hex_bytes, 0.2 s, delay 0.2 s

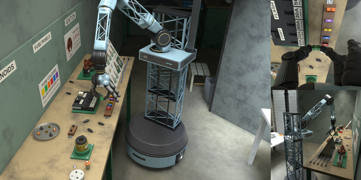R -200 893 1390, 0 100 0, 99 0 -11, 22, tips 0 -23 175, 30 108 170, 0 22 178, -30 107 169. Camera 1003, 1 52 86, 100 -2 0

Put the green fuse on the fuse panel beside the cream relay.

98767C811800800800F2F8008008008007F87FE8008008008007D4810
